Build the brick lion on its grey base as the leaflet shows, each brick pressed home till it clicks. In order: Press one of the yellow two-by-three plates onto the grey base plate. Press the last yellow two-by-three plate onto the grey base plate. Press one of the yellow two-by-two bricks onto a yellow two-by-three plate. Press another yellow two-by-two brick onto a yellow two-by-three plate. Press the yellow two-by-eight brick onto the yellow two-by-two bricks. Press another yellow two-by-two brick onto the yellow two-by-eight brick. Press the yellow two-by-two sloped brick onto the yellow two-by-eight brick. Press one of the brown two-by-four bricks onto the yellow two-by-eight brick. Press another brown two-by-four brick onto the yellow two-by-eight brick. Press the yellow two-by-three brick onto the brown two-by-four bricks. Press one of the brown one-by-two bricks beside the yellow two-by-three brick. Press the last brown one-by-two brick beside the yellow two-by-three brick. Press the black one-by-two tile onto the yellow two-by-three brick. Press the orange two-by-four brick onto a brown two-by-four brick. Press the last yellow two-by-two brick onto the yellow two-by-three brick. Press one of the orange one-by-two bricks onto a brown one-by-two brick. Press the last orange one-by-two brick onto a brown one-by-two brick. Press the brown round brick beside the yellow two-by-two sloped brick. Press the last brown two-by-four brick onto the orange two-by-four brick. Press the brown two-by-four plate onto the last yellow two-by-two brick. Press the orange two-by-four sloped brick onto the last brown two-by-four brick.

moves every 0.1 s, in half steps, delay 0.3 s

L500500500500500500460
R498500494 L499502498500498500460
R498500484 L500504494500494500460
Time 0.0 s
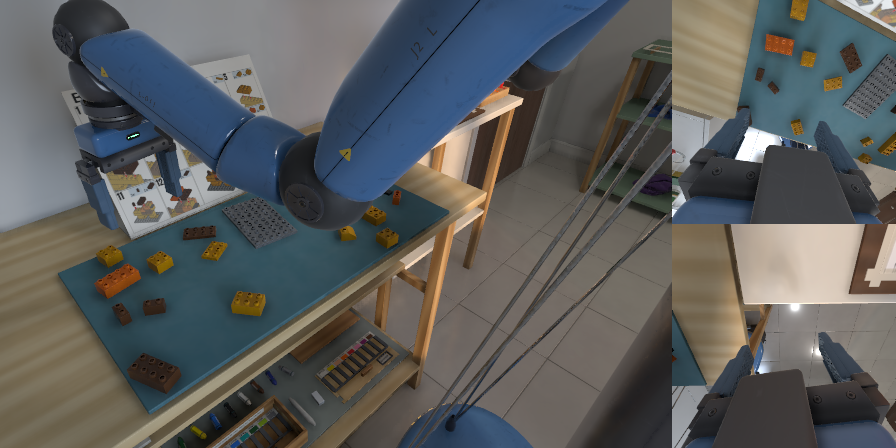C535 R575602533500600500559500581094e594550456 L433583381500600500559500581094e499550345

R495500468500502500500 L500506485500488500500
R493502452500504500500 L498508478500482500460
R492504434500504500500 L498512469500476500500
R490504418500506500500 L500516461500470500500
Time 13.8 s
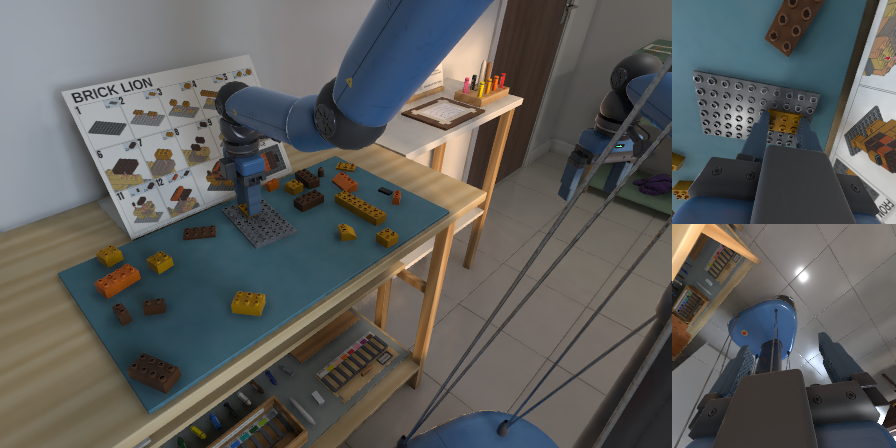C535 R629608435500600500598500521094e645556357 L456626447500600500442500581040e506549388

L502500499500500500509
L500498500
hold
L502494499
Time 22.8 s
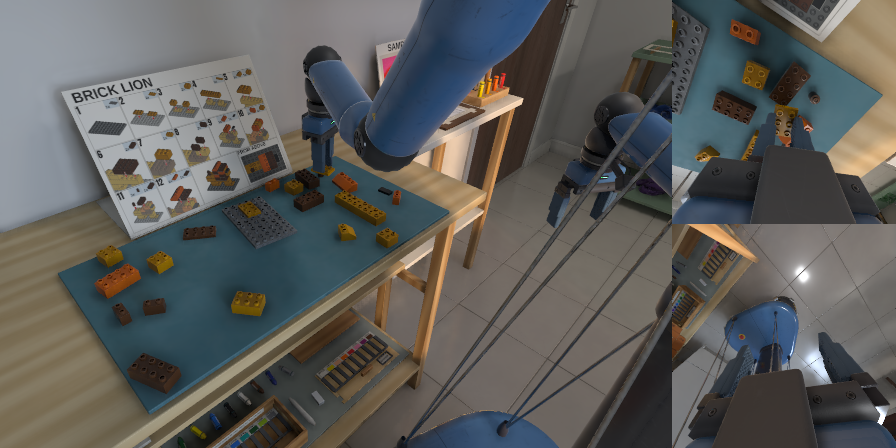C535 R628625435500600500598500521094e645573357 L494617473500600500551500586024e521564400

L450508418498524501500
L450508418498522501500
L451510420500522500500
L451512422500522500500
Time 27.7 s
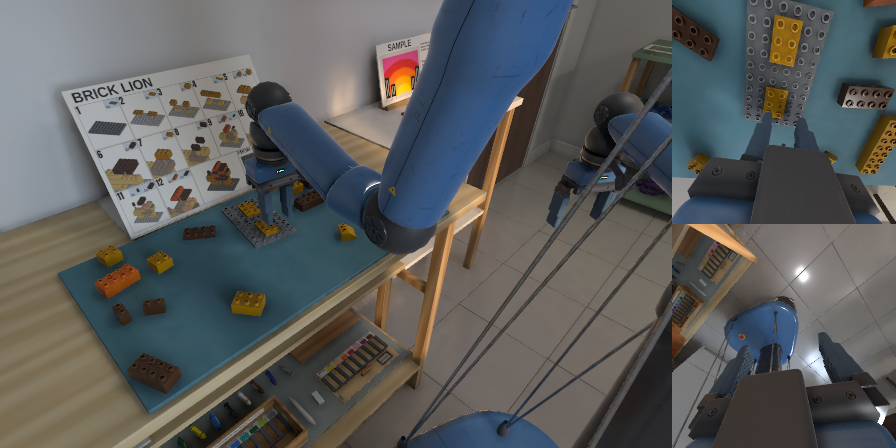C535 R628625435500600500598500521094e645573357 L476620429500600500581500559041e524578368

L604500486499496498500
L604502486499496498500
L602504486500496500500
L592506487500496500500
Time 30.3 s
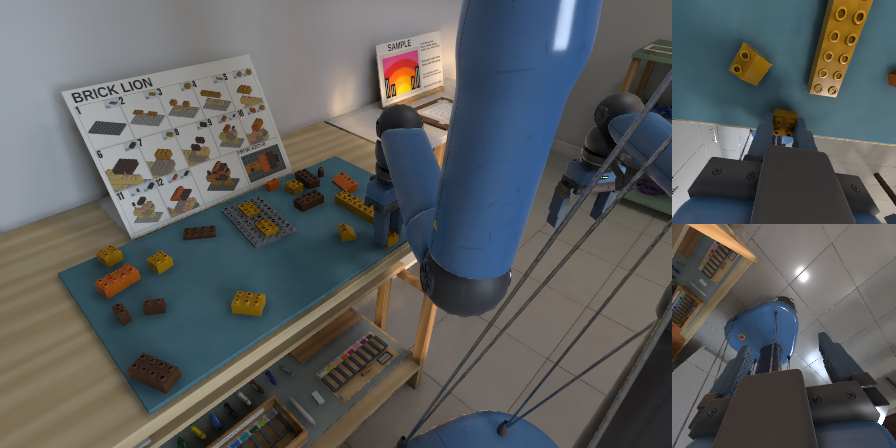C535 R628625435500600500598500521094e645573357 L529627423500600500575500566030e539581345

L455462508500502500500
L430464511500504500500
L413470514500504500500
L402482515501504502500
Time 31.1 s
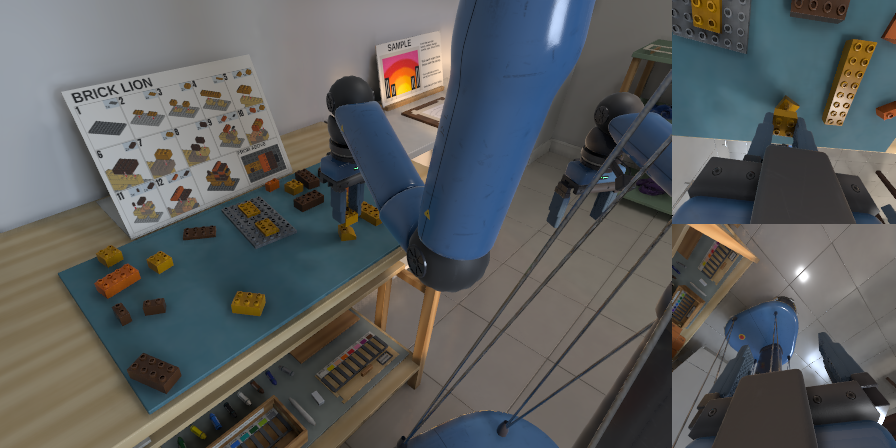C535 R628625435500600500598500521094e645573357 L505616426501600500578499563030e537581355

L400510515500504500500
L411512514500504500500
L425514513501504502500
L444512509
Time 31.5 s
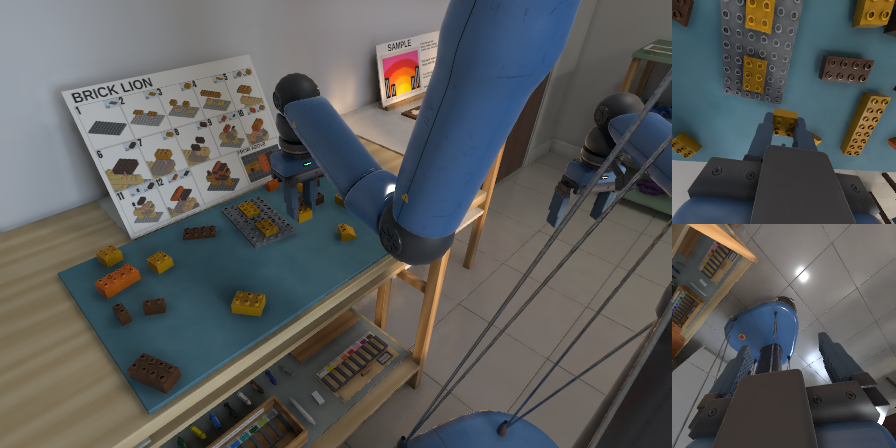C535 R628625435500600500598500521094e645573357 L483617429500600500580500561030e528579365

L468510505
L487508504
L496506501
hold
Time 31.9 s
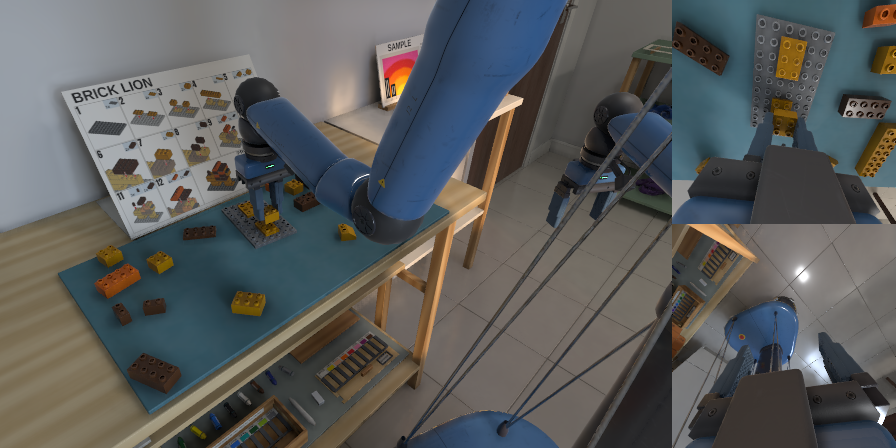C535 R628625435500600500598500521094e645573357 L468620432500600500581500559030e520576372

hold
hold
L500500500
hold
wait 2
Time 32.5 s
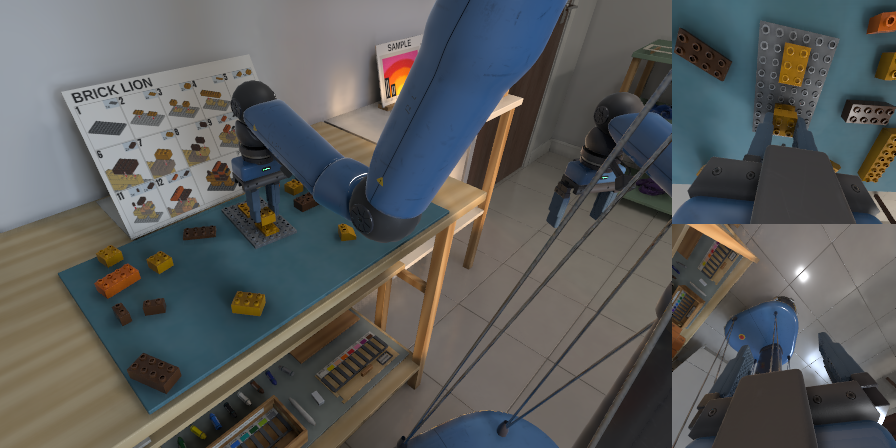C535 R628625435500600500598500521094e645573357 L467621432500600500581500559030e519576373

hold
L498502501
L498506501
L498506501
L500504500
L500504500
L502506499
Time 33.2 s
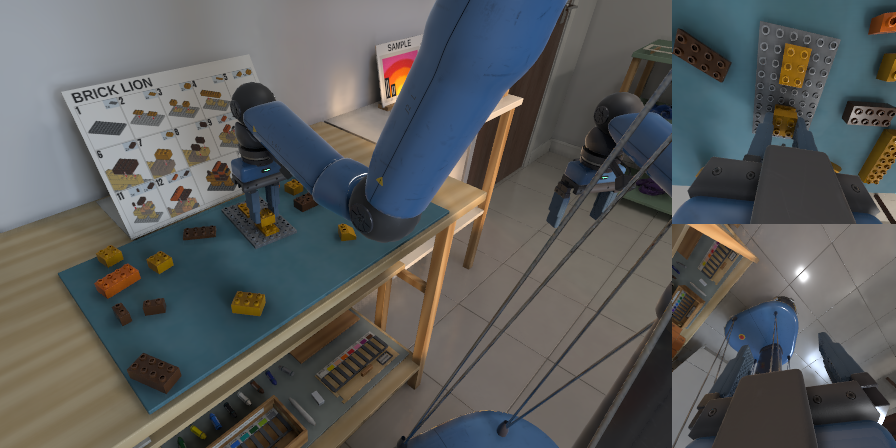C535 R628625435500600500598500521094e645573357 L466622432500600500581500559030e519576373

L501512498
L501518498
L501524496498500499500
L503526495497500497500
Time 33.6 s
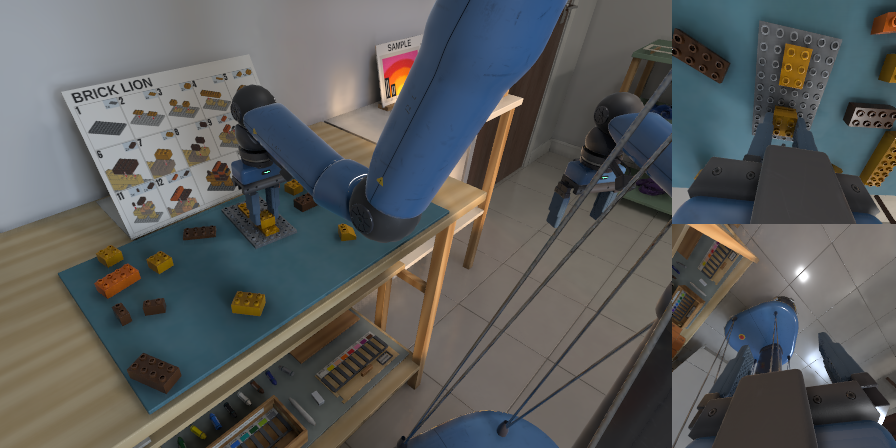C535 R628625435500600500598500521094e645573357 L466623432500600500581500559030e519576373

L503528495
hold
hold
L501514498
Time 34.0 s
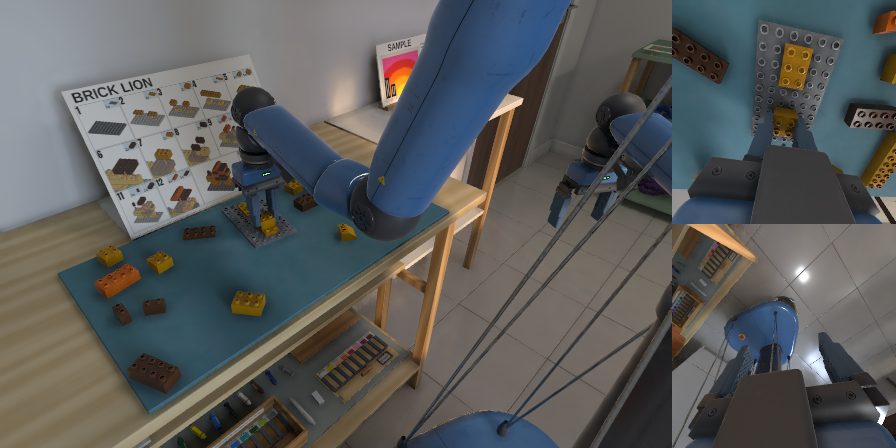C535 R629625435500600500598500521094e645573357 L466624432500600500581500559030e518575373

L500502500499500498510
L500500500500500500500
hold
hold
hold
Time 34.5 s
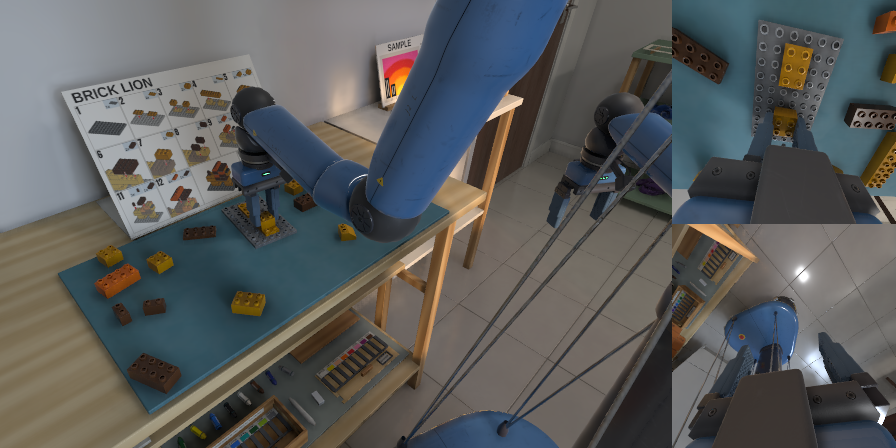C535 R628625435500600500598500521094e645573357 L466624432500600500581500559030e519576373

L500498500
L500496500
L500482500
L498466499
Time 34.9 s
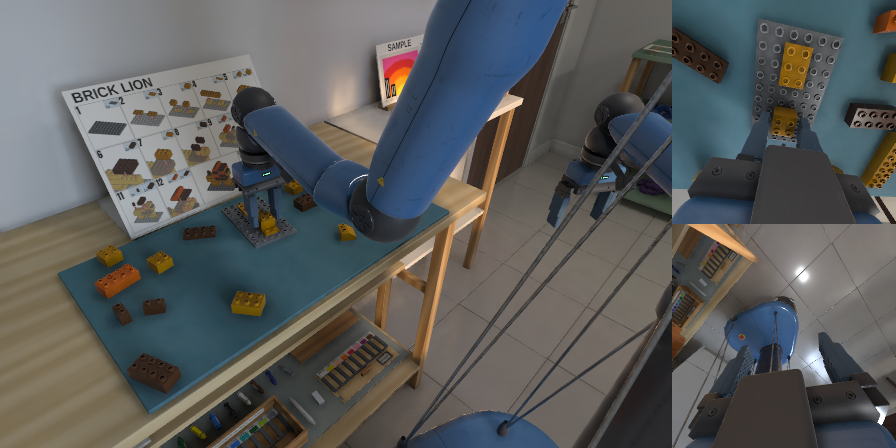C535 R628625435500600500598500521094e645573357 L466624432500600500581500559040e519576373

L484460494500498500500
L467462486500496500505
L442468479500492500500
L422474472500490500500
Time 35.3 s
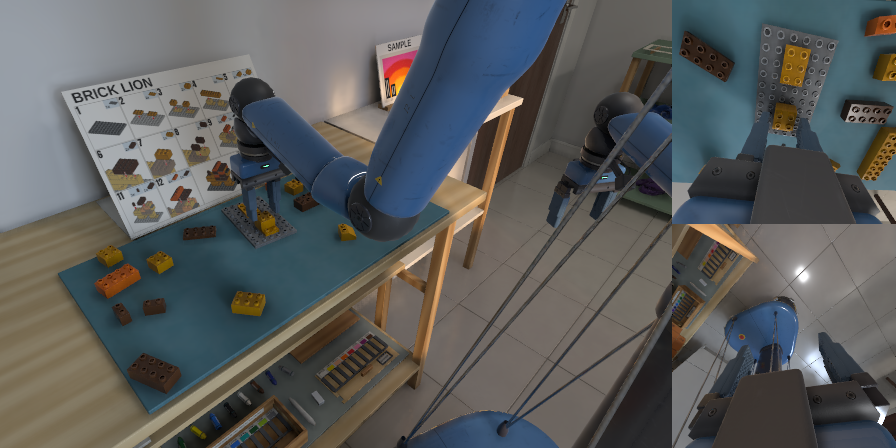C535 R628625435500600500598500521094e645573357 L466619432500600500581500559040e518576373

L408480467500488500500
L403486463500488500500
L403488463500488500500
L403490463500486500500
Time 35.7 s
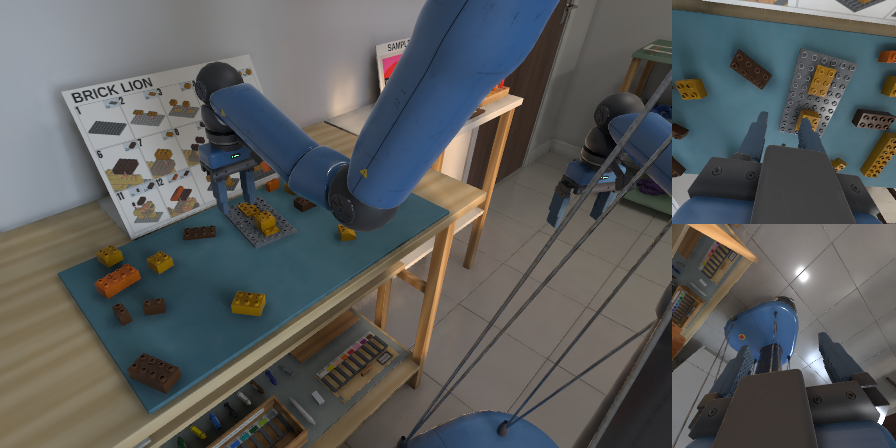C535 R628625435500600500598500521094e645573357 L451612427500600500577500564045e511573375

L403494463498486501500
L403498465499486502500
L403500465501486502500
L405502464500488500500
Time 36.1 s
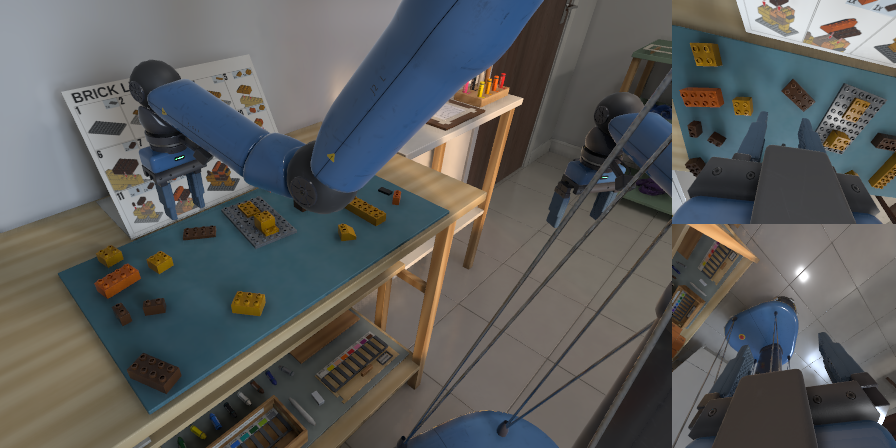C535 R628625435500600500598500521094e645573357 L430610418501600500570499572045e498567376

L414502468500490500500
L426502473501490502500
L447504481501492502500
L470504490
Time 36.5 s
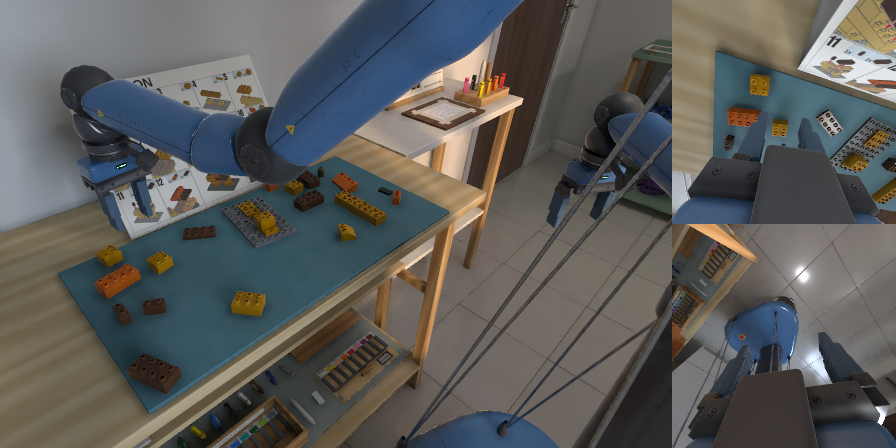C535 R628625435500600500598500521094e645573357 L408610410501600500563499578045e482556377

L486504495499498502500
L496502499
hold
hold
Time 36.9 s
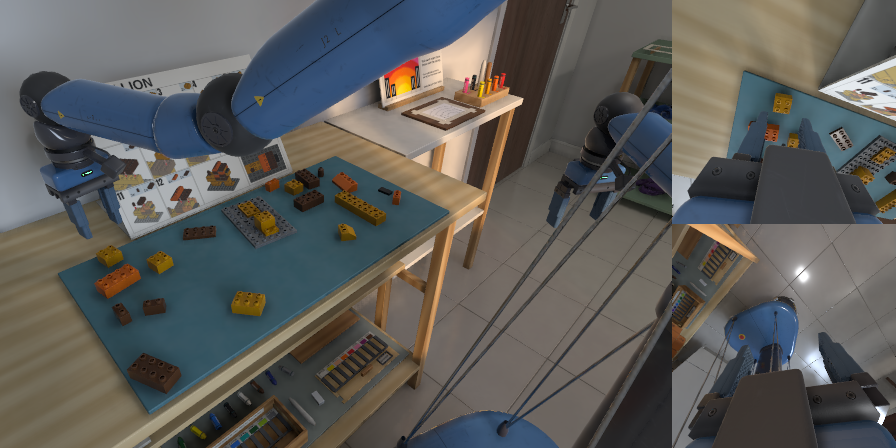C535 R628625435500600500598500521094e645573357 L398611406501600500559500581045e472546377

hold
R500500500 L500502500
R500510500e500510500 L500510500e500510500
R500526500e500528500 L500526500e500526500
R500538500e500540500 L500538500e500540500
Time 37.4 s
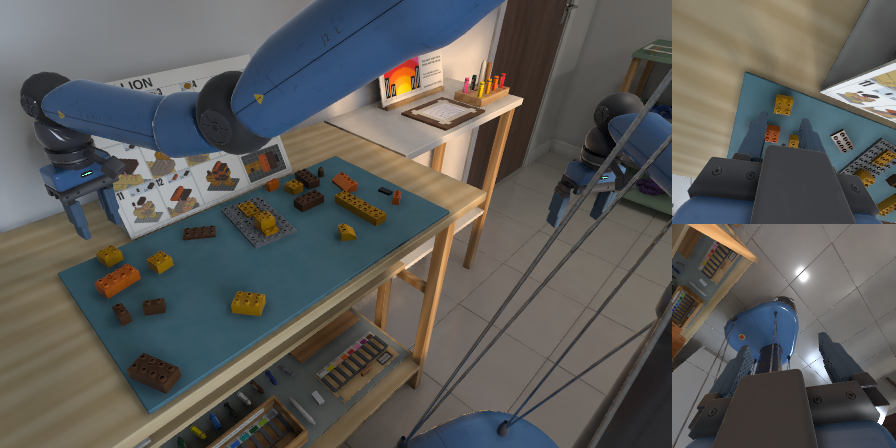C535 R628625435500600500598500521094e645573357 L398611406500600500558500581045e472546377

R500538500e500542500 L500538500e500542500
R500530500e500532500 L500530500e500532500
Re500516500 Le500516500
hold
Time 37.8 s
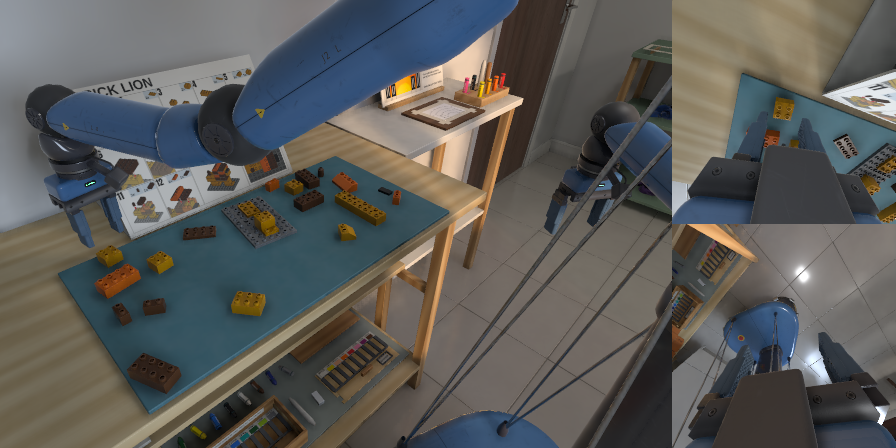C535 R628630435500600500598500521094e645578357 L398617406500600500558500581045e472551377

hold
hold
hold
L500508500
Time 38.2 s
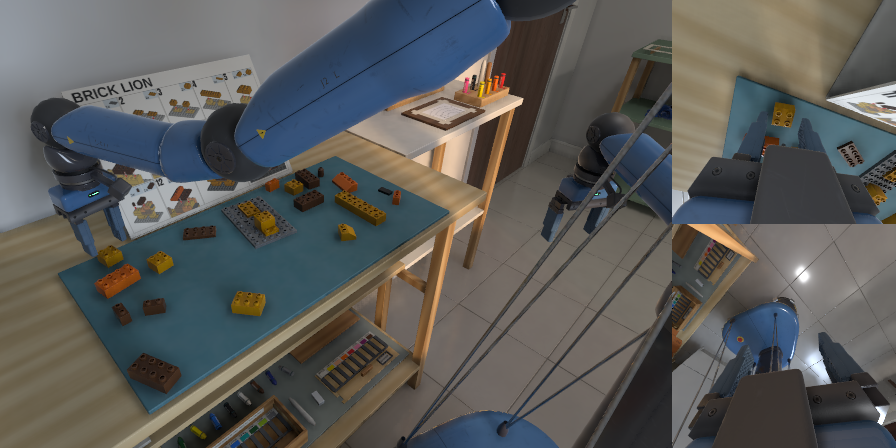C535 R628634435500600500598500521094e645582357 L398621406500600500558500581045e472555377

L501516498
L501522498
L501526498500502500472
L500520500
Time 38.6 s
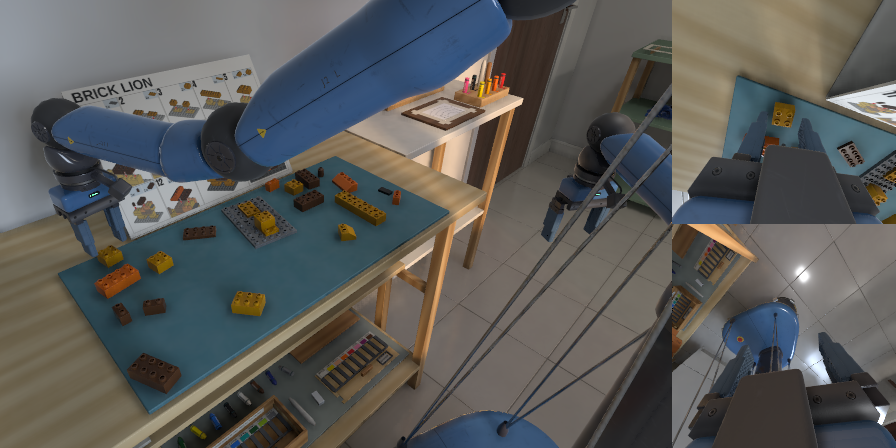C535 R628634435500600500598500521094e645582357 L398622406500600500558500581045e472555377

L500514500
hold
hold
L500502500500500500490
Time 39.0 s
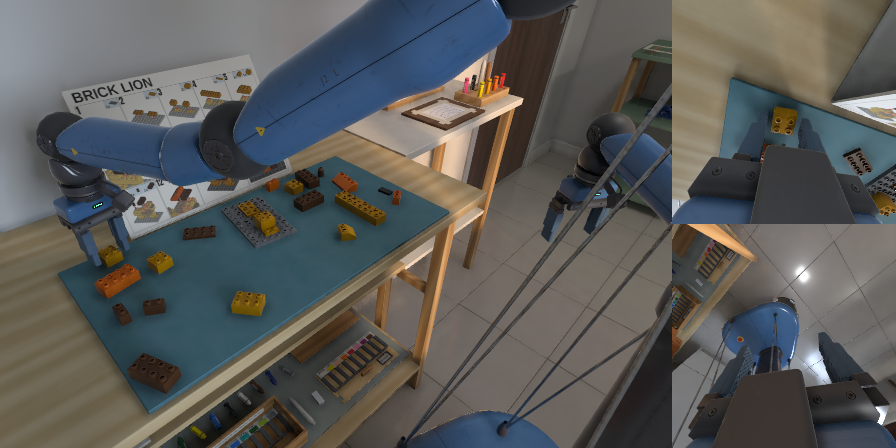C535 R628634435500600500598500521094e645582357 L398627406500600500559500581043e471554377

R500500500 L500502500500500500490
L500502500500500500490
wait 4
R500496500 L500498500
R500484500e500484500 L500486500e499484498
R500468500e500466500 L500468500e500466500
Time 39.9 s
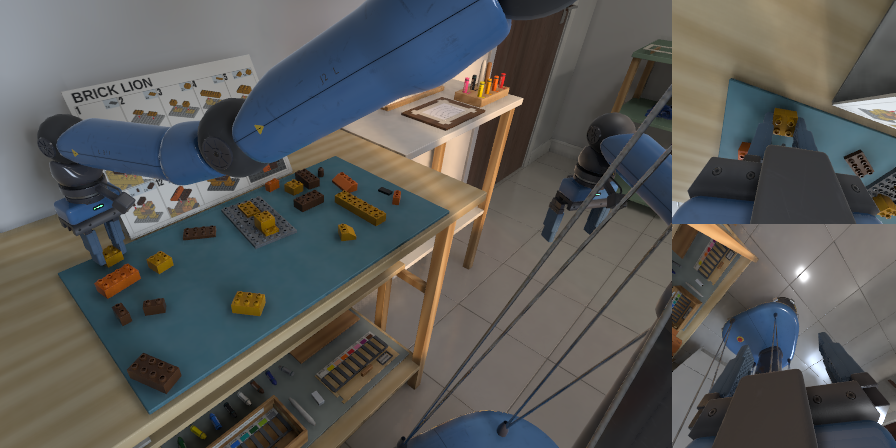C535 R628634435500600500598500521094e645582357 L398627406500600500559500581030e471554377

R500456500e500458500 L500454500e499458498
R500448500e501460502 L502446499e501462498
R500454500e500460500 L502452499e501462498
R500460500e500460500 L502460499e500460500
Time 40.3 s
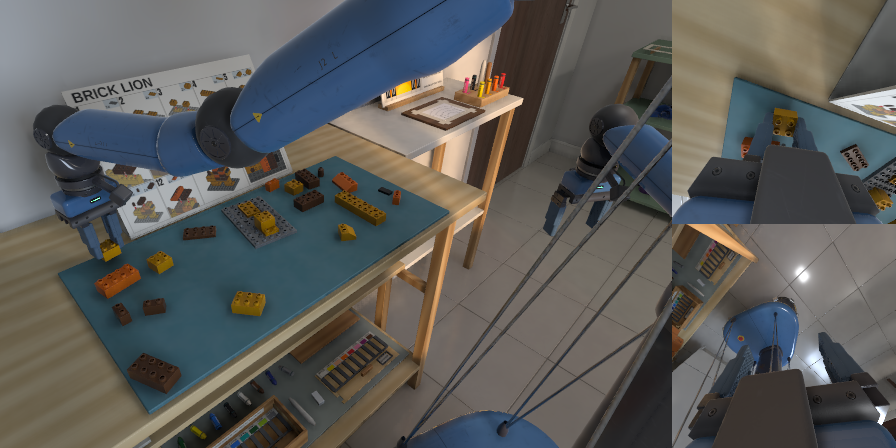C535 R628629435500600500598500521094e645579357 L398622406500600500559500581030e471550377

R500460500e500460500 L500462500e500460500
R500462500e500460500 L500462500e498460501
R500464500e499460498 L500464500e498458501
R502474499e499460498 L500472500e496456501
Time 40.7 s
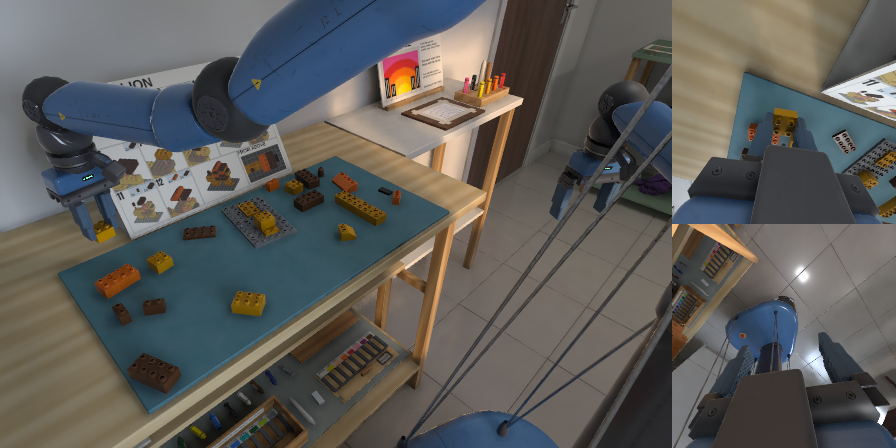C535 R628618435500600500598500521094e645570358 L398612406500600500559500581030e471542377

R502488499e499476498 Le498474501
hold
L500500500
hold
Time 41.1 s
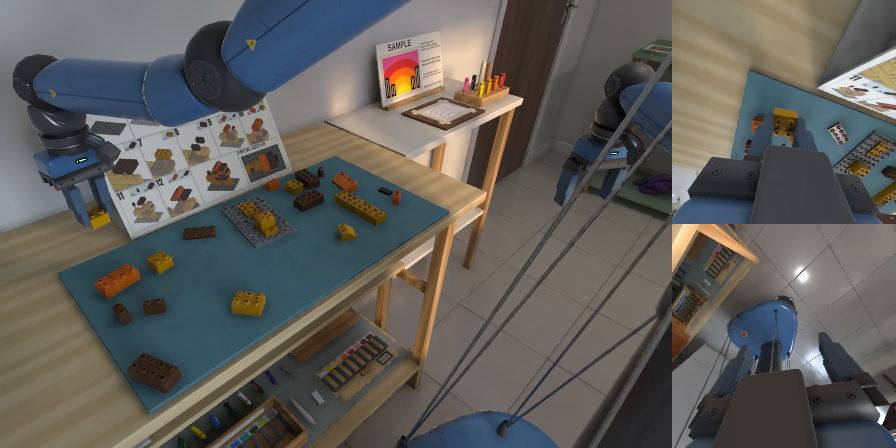C535 R628612435500600500598500521094e645561358 L398605406500600500559500581030e471532377

hold
L505502503
L512504507
R500500500 L528508519502504499500
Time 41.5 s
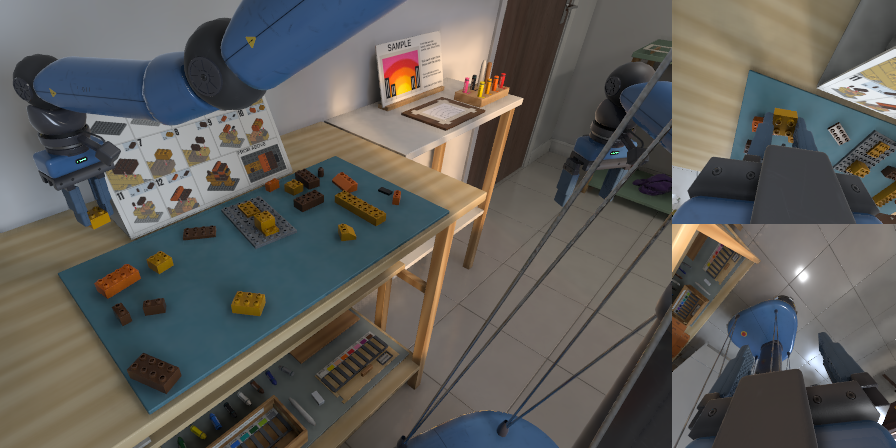C535 R628612435500600500598500521094e645560357 L398605406500600500559500581030e471532377

L544512533502508499500
L563516547500510500500
L573516554500512500500
L578518557500512500500
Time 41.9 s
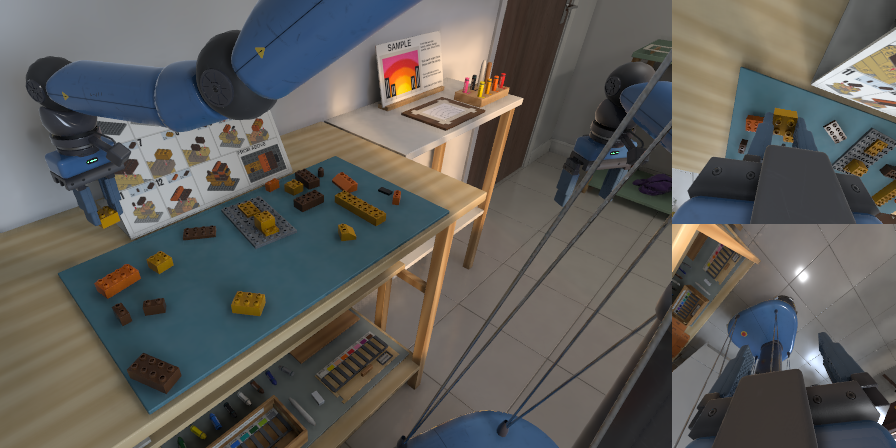C535 R628612435500600500598500521094e645560358 L402607409500600500561500579030e474535377

L580518557500512500500
L580520557499512498500
L578520557499512498500
L576520558500512500500
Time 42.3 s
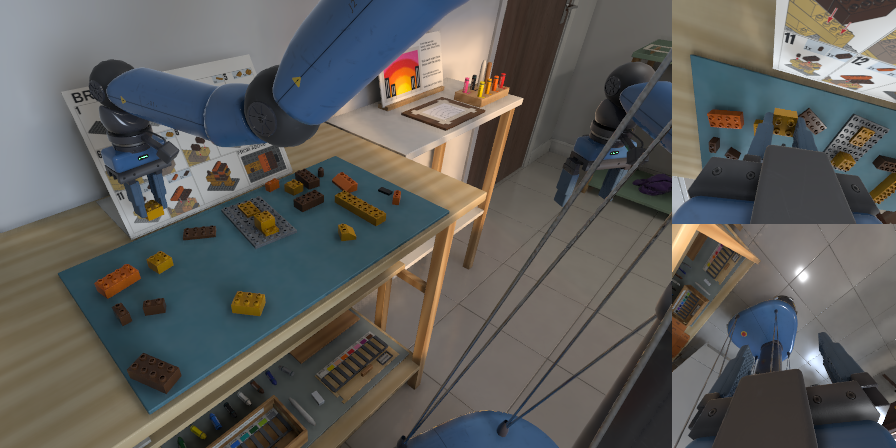C535 R628612435500600500598500521094e645560358 L418611421500600500568500574030e486545380

L578520557500512500500
L578520557502512499500
L575518554502512499500
L565516546500510500500
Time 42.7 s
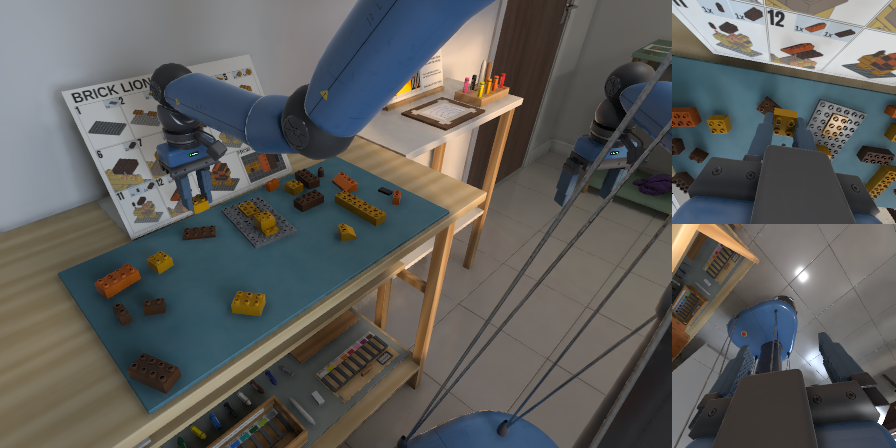C535 R628612435500600500598499521094e645560358 L434615433500600500573500568030e496550383

L550514538500508500500
L534512524499506498500
L518510512
L505506505502502499500
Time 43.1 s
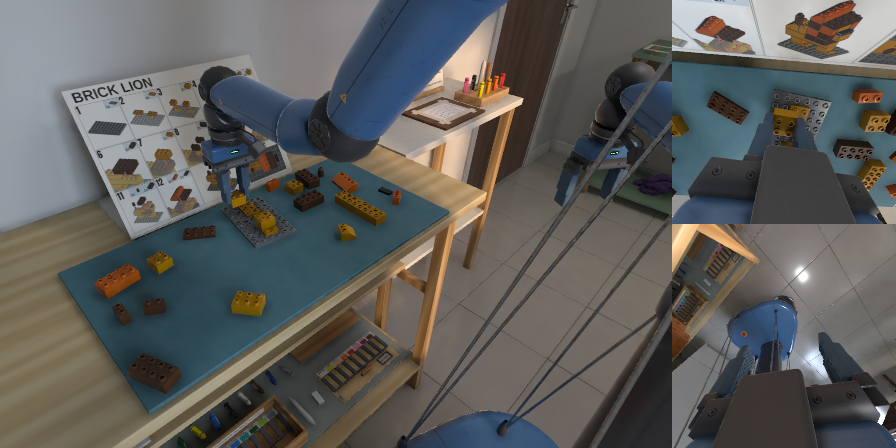C535 R628612435500600500598500521094e645560358 L451619446499600500580501561030e505553386

L502504501
hold
hold
hold
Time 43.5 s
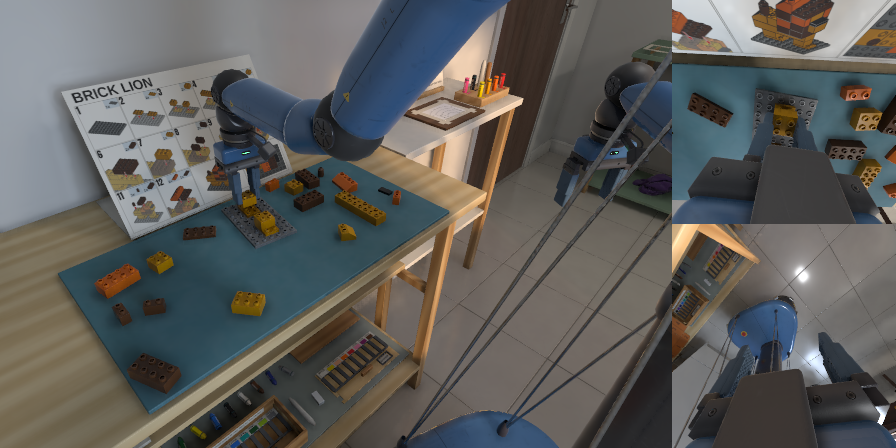C535 R628612435500600500598500521094e645560358 L455621448500600500581500559030e506553388

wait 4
L498502501
L498504501
L499504498
L500502500
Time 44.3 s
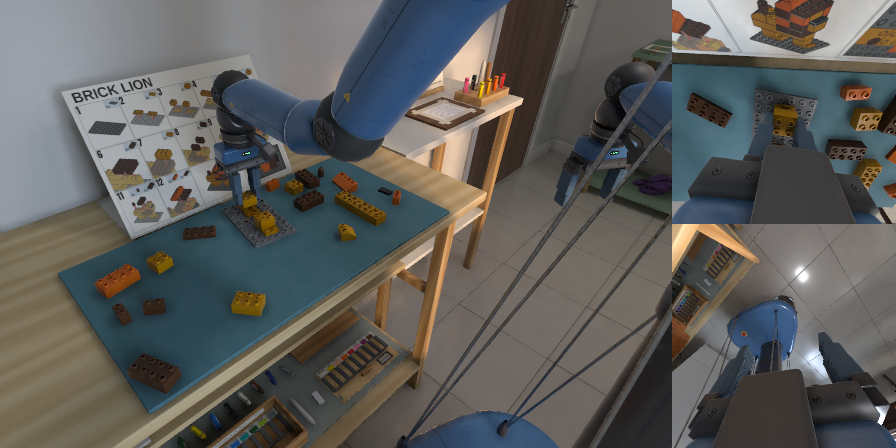C535 R628612435500600500598500521094e645560358 L455622448500600500581500559030e506553388

L500504500
L500506500
L501512498
L501518498
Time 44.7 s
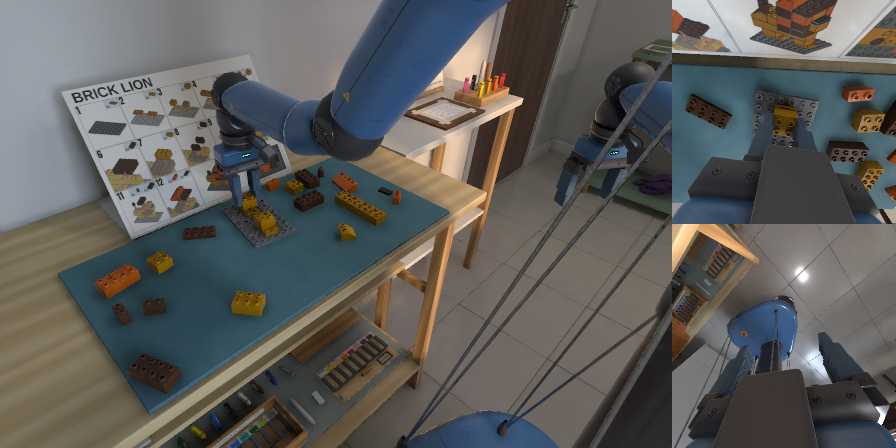C535 R628612435500600500598500521094e645560358 L455623448500600500581500559030e506553388

L503524495498500499500
L503526495
L503526495497500497500
L502528493
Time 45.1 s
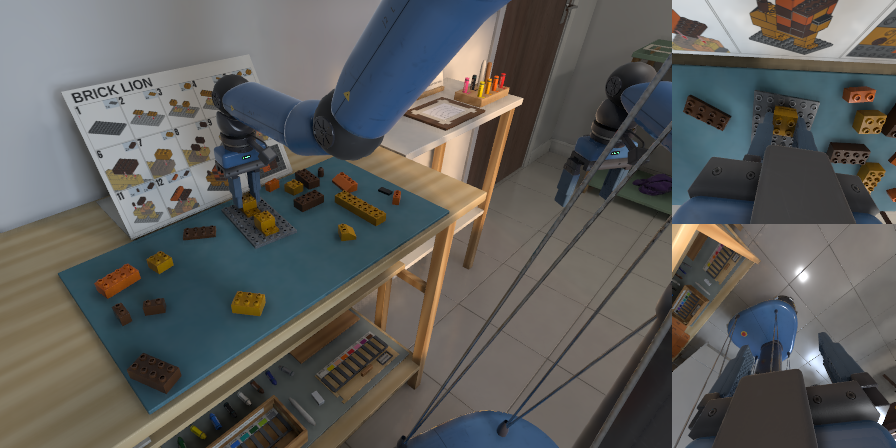C535 R629612435500600500598500521094e645560358 L455624448500600501581500559030e506553388

hold
hold
L501514498499500498500
L500502500500500500510
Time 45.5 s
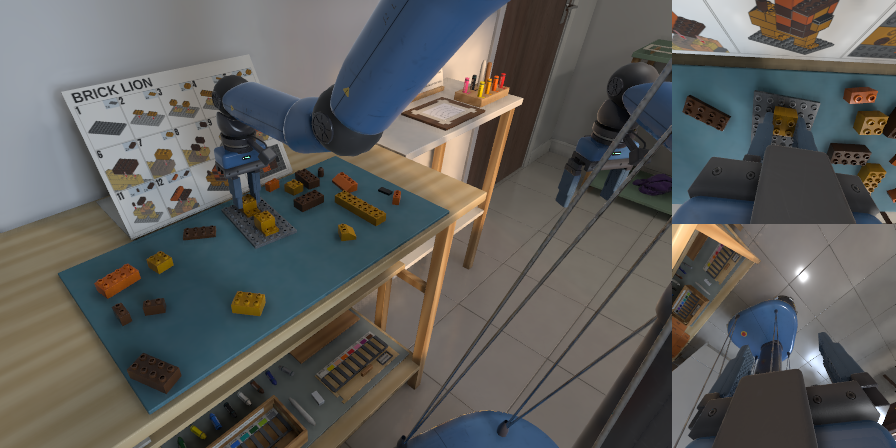C535 R629612435500600500598500521094e645560357 L455624448500600500581500559030e505552389

L500500500
hold
L502498499
L502492499
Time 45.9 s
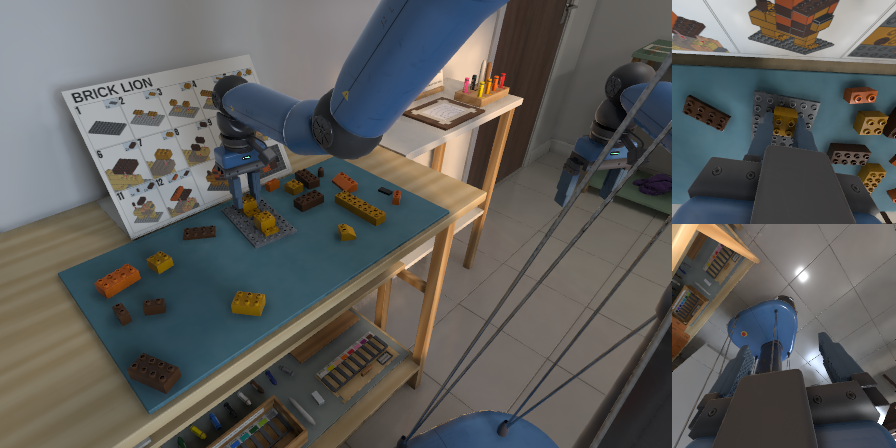C535 R628612435500600500598500521094e645560357 L455624448500600500581500559032e506553388

L502480499
L504466499
L516462500
L535468501500498500489
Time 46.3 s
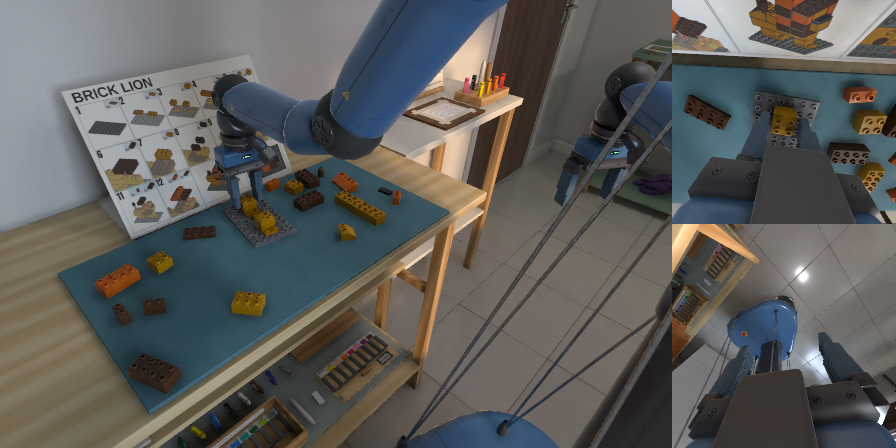C535 R628612435500600500598500521094e645560358 L455623448500600500581500559040e506553388

L562476499500496500500
L587484499500494500500
L601494499500494500500
L606500500499494498500
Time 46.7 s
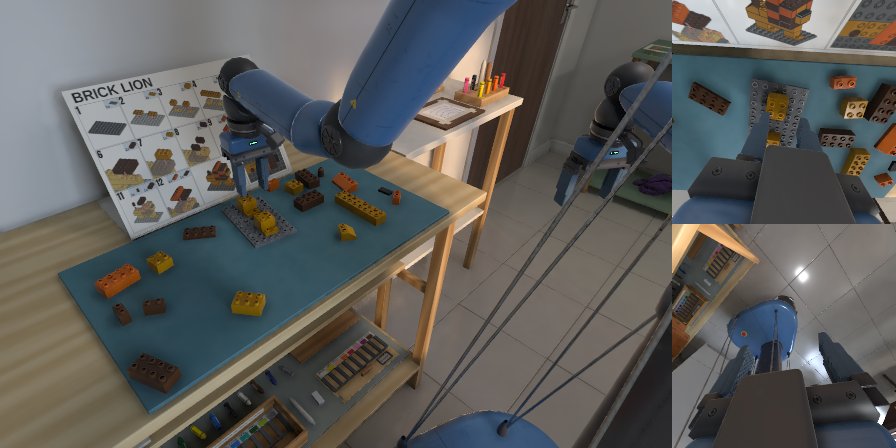C535 R628612435501600500598499521094e645560358 L460615448500600500580500559040e509555386

L606506500499494498500
L606512500500494500500
L606516500500494500500
L604516500499494498500
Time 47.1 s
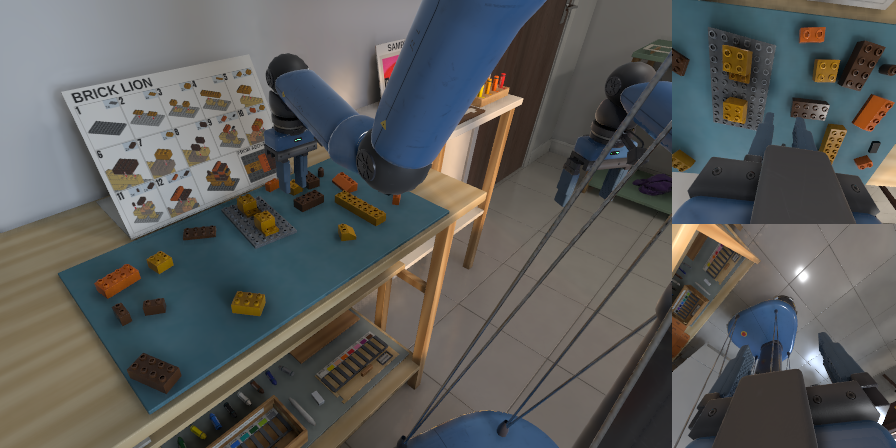C535 R628612435500600500598500521094e645560358 L483614448500600500578500563029e521561380

L596516501499494498500
L581516500
L556516499501496498500
L534512501
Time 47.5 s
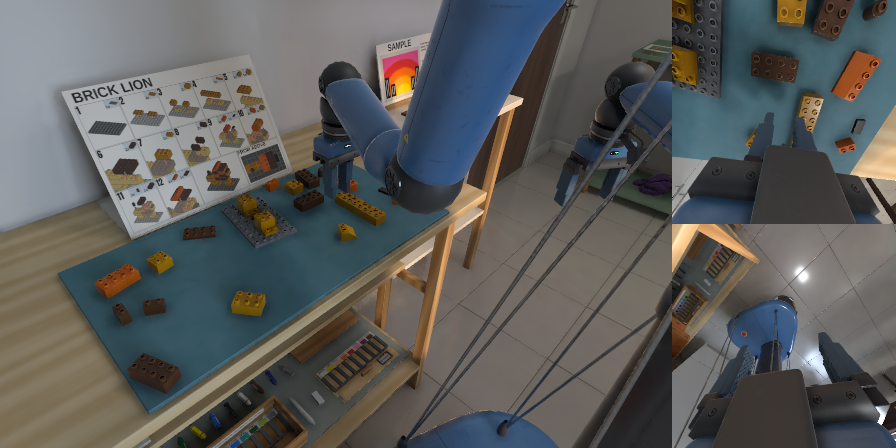C535 R628612435500600500598500521094e645560358 L506617448499600500574501567029e530564373

L516508500
L504506499500500500500
hold
hold
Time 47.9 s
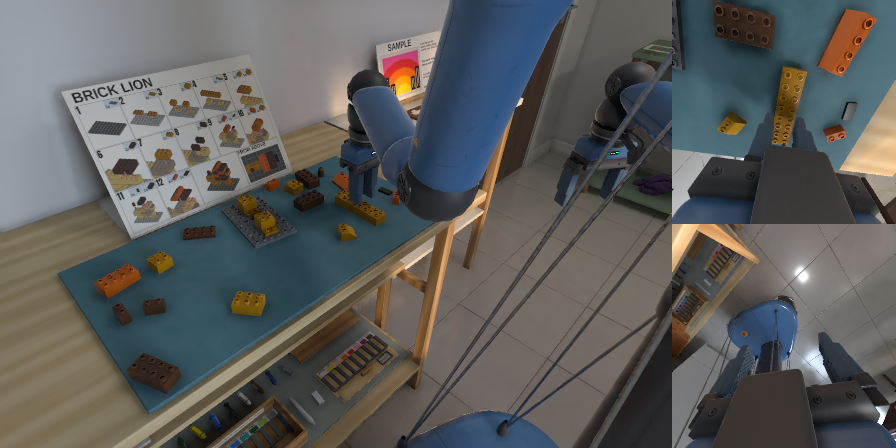C535 R628612435500600500598500521094e645560358 L517620448500600500573500569029e534565370

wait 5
L502502501
L502508501
L500512500
L500514500
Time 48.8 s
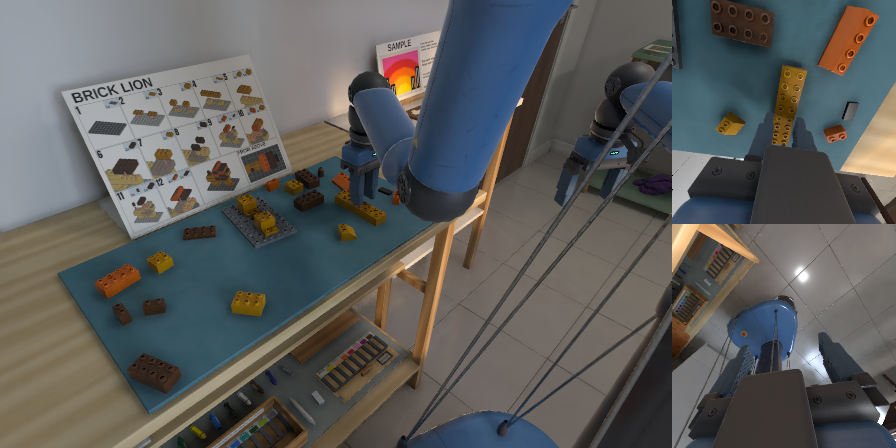C535 R628612435500600500598500521094e645560357 L518621448500600500573500569029e534566370

L500512500
L500506500
L500502500
hold
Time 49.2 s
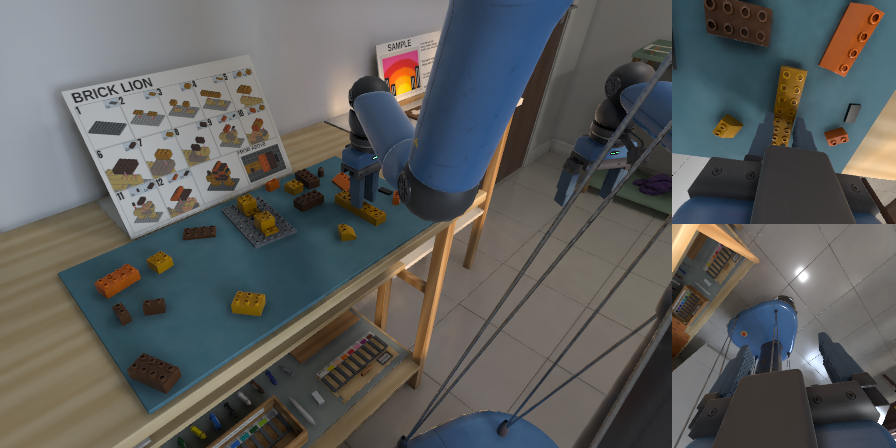C535 R628612435500600500598500521094e645560358 L518624449500600500573500569029e534565370

L500500500500500500471
hold
hold
hold
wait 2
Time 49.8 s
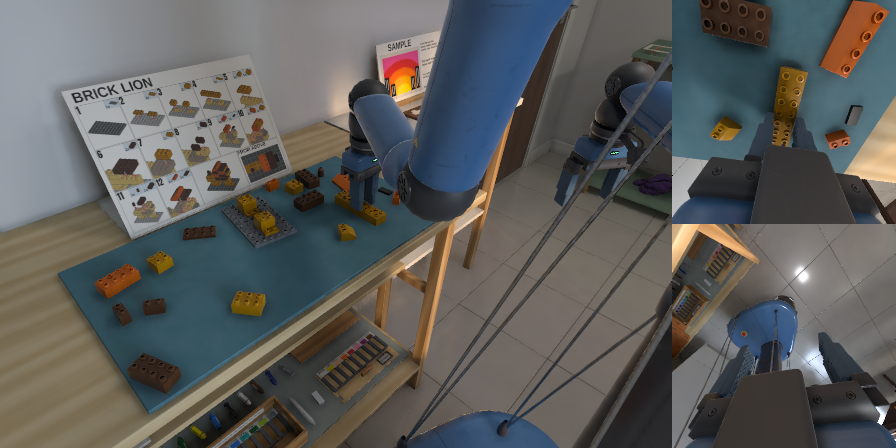C535 R628612435500600500598500521094e645560358 L518625449500600500573500569029e534565370

L500490500
L500474500
L491462498
L476456496500502500500
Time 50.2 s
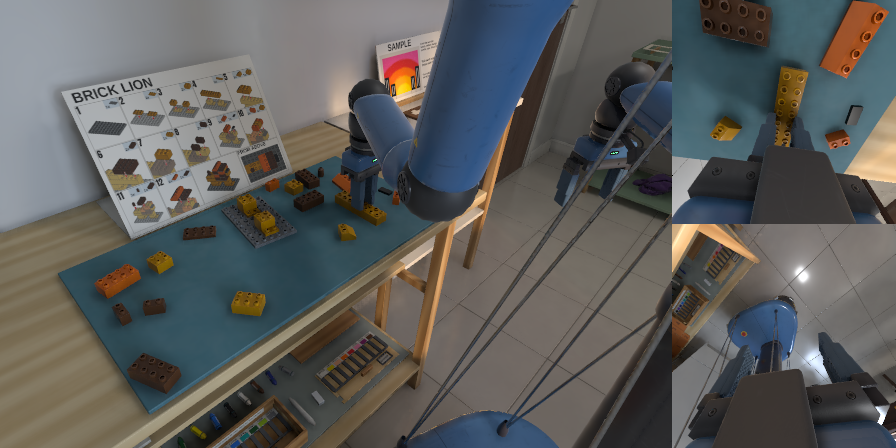C535 R628612435500600500598500521094e645560358 L518625449500600500573500569024e534565370

L452460492500504500500
L428470489500504500500
L409480488498506501500
L401486488498506501500
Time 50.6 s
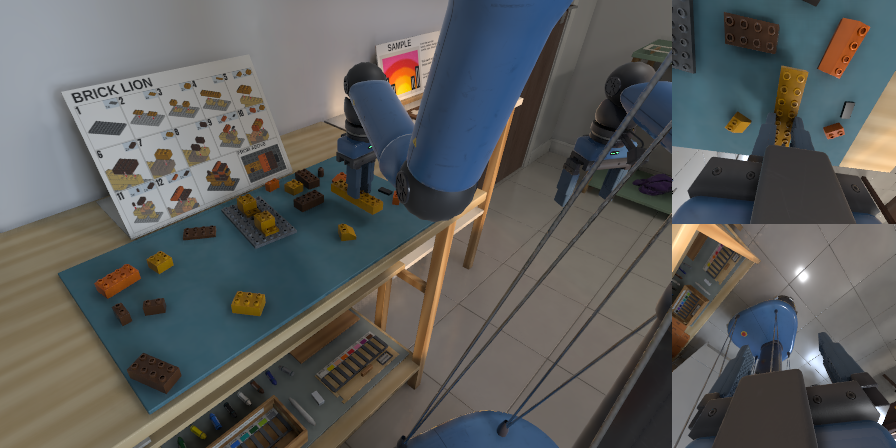C535 R628612435500600500598500521094e645560358 L514616448500600501574500568024e534565370

L399492486500506500500
L396496485501506502500
L398500485501506502500
L401502486501506502500
